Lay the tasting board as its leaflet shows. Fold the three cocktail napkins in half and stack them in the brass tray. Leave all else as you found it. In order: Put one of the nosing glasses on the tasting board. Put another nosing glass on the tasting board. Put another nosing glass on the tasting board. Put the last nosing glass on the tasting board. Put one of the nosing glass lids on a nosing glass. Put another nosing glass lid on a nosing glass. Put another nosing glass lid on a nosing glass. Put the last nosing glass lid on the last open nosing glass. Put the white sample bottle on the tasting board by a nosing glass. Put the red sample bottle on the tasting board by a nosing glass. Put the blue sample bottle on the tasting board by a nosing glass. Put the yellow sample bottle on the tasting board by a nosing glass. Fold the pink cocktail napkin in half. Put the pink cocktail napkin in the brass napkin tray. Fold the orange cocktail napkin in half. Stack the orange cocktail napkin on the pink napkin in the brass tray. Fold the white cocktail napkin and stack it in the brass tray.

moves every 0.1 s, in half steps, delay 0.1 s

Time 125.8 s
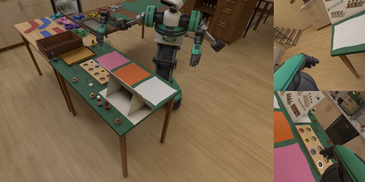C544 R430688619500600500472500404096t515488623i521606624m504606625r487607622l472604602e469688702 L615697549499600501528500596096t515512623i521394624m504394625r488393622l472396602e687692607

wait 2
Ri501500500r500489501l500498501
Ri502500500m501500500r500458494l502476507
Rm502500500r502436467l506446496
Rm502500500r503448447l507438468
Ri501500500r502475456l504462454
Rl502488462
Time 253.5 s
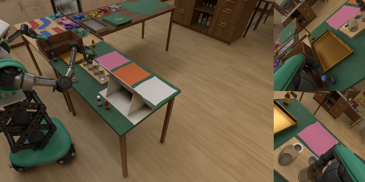C544 R401710569500600500564500576004t515533624i524550625m506555625r490543556l478542551e381692470 L307697596500600500425500434041t515481624i521425625m504425625r488424622l473422610e214690584

hold
Rt500506498i499499499m500496498
Rt500501500i500499500m500499500
Rt500499500i500501500m500501500
Rt500498500i500502500m500502500
Rt500498500i500503500m500502500
Rt500498500i500503500m500503500
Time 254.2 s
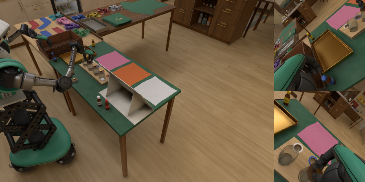C544 R401710569500600500564500576008t515531624i524552625m506557626r490543556l478542551e381692470 L307697596500600500425500434041t515481624i521425625m504425625r488424622l473422610e214690584

Rt500493500i500512500m500509500r500499502l500499501
Rt500488500i501519501m500514500r500498506l501498505
Rt500490500i500517500r500499504l501499504
Rt500496500r501497504l501498504
Rt500501500r500498504l501499505
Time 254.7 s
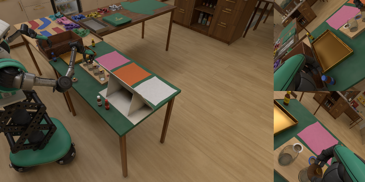C544 R401710569500600500564500576036t515520624i525571626m506571626r490542560l478540555e381692470 L307697596500600500425500434041t515481624i521425625m504425625r488424622l473422610e214690584

hold
Rr500500502
Rr500500502
hold
Rr500501502
hold
R500498500
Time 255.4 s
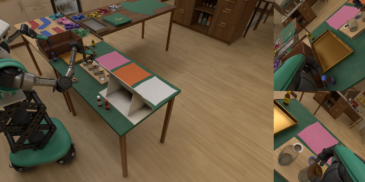C544 R401710569500600500564500576035t515522624i524572625m506572626r490540566l479539559e381692470 L307697596500600500425500434041t515481624i521425625m504425625r488424622l473422610e214690584

R500492500
R500480500
R498466499
R493458492
R480458477500496500500
R464468458500494500500
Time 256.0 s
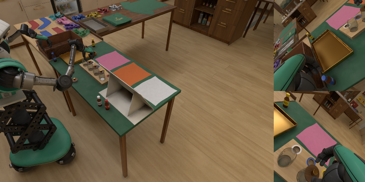C544 R400703568500600500564500577035t515522624i524572625m506572626r490540566l479539559e382690471 L307697597500600500425500434041t515481624i521425625m504425625r488424622l473422610e214690584

R450486443500494500500
R441498434500494500500
R438506430499492502500
R438508430497492501500
R438508430497492501500
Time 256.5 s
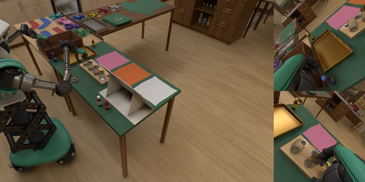C544 R387701553500600501559499580035t515522624i524572625m506572626r490540566l479539559e383696458 L307697596500600500425500434041t515481624i521425625m504425625r488424622l473422610e214690584

R441518434499492502500e498516439
R447538439499492502500
R457556451
R471568468
R483568485497498501500
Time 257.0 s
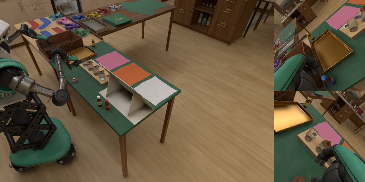C544 R374710538500600501555499583035t515522624i524572625m506572626r490540566l479539559e380701442 L307697596500600500425500434041t515481624i521425625m504425625r488424622l473422610e214690584

R491560491
R495544496
R497530496
R498516499
hold
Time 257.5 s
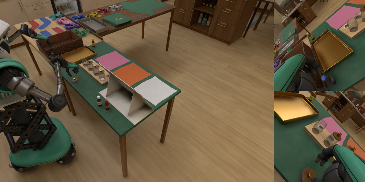C544 R372722536500600500554500584035t515522624i524572625m506572626r490540566l479539559e378704438 L307697596500600500425500434041t515481624i521425625m504425625r488424622l473422610e214690584

hold
hold
R501502498
R501506498
R504514497
R504520497
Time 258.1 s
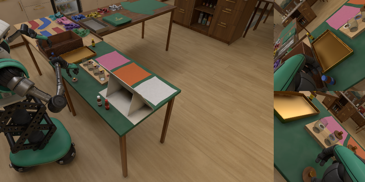C544 R373724536500600500554500584035t515522624i524572625m506572626r490540566l479539559e377704437 L307697596500600500425500434041t515481624i521425625m504425625r488424622l473422610e214690584

R504526497
R501530498503502499500
R501528498
R501524498
R500516500
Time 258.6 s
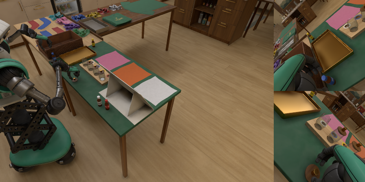C544 R373730536500600501555499583035t515522624i524572625m506572626r490540566l479539559e376706434 L307697596500600500425500434041t515481624i521425625m504425625r488424622l473422610e214690584

R500512500
hold
hold
hold
Rt500505500i500494500m500494500
hold
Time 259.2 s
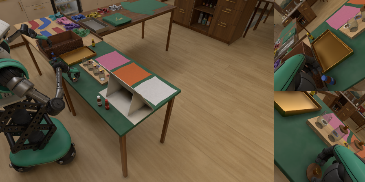C544 R373732536500600501555499583034t515523624i524571626m506571626r490540566l479539559e375706433 L307697596500600500425500434041t515481624i521425625m504425625r488424622l473422610e214690584

Rt500505500i500494500m500494500
Rt500504500i499494500m500494500
Rt500504500i500494500m500494500
Rt500504500i500494500m500494500
Rt500504500i500494500m500494499
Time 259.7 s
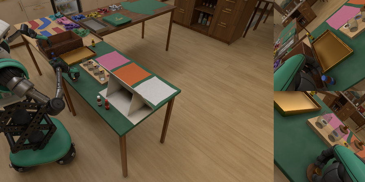C544 R373732536500600501555499583016t515530624i524561626m506561626r490540566l479539559e375706433 L307697596500600500425500434041t515481624i521425625m504425625r488424622l473422610e214690584

Rt500504500i500494500m500494500
Rt500505500i500494500m500494500
Rt500505500i500494500m500495500
Rt500502499i499498499m500499499
Rt500506498i499497498m500497498r500500498l500500499
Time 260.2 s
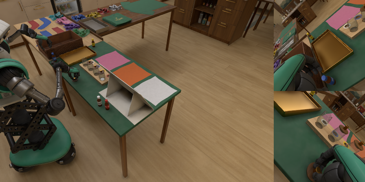C544 R373732536500600501555499583007t515533625i524555626m506555626r490540566l479539559e375706433 L307697596500600500425500434041t515481624i521425625m504425625r488424622l473422610e214690584

Rt501511496i498496497m500496497r500500497l500500497
Rl501500497
Ri499494498m500495498r500500497
Rr500500497l501501497
hold
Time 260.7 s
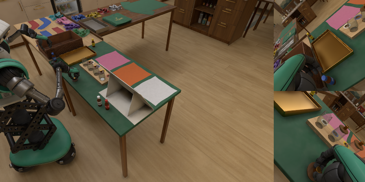C544 R373732536500600501555499583005t515534624i524555625m506555625r490540562l479539556e375706433 L307697596500600500425500434041t515481624i521425625m504425625r488424622l473422610e214690584

Rr500500497
Rr500500497l500500498
R500496500
R500492500r500501497l500500498
R500482500
R500470500
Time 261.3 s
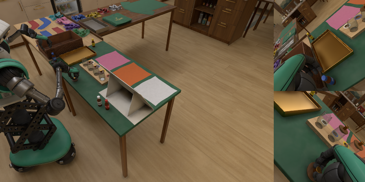C544 R373731536500600501555499583005t515534624i524555625m506555626r490541558l479540552e376706434 L307697596500600500425500434041t515481624i521425625m504425625r488424622l473422610e214690584

R499454502r499501499l500501499
R499442502497498501500
R499432502
R500426500r500501499l500501500
R501424507e521476539
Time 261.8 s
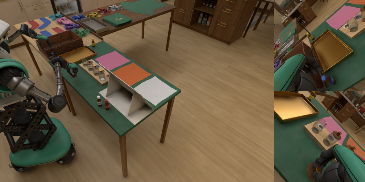C544 R373718536500600500554500584005t515534624i524555625m506555626r490542557l479541551e379703439 L307697596500600500425500434041t515481624i521425625m504425625r488424622l473422610e214690584

R506424520
R510436538
R514456558
R517476570
R519488576
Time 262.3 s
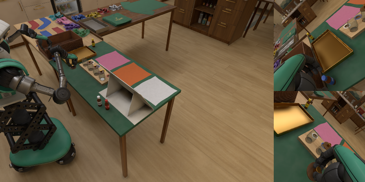C544 R375702545500600499554501584005t515534624i524555625m506555626r490542556l478542551e382697456 L307697596500600500425500434041t515481624i521425625m504425625r488424622l473422610e214689584

R519494576
R519496576
R521496577
R521496577
R521496577
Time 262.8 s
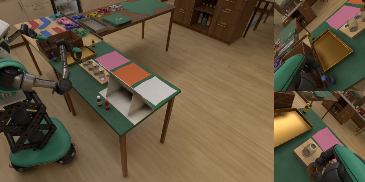C544 R380701564500600499554501584005t515534624i524555625m506555626r490542556l478542551e380693472 L307697596500600500425500434041t515481624i521425625m504425625r488424622l473422610e214689584

R519498576
R520502574
R521506568
R517514553
R509526531
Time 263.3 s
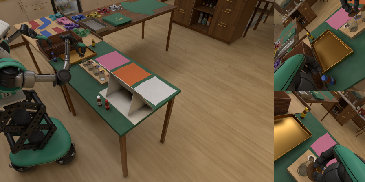C544 R385701584500600499554501584005t515534624i524555625m506555626r490542556l478542551e375686485 L307697597500600500425500434041t515481624i521425625m504425625r488424622l473422610e214689584

R505530513
R504524502
R501512498
Rt502509497m499494497
R500500500
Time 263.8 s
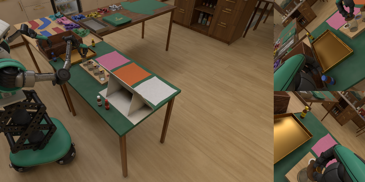C544 R386706586500600499554500584005t515534624i524555625m506555626r490542556l478542551e374688485 L307697596500600500425500434041t515481624i521425625m504425625r488424622l473422610e214690584

hold
Rt501508498i498495498m500497498
Rt500506499i498496499m500498499
R501500498r500500501
R502502496l500500501
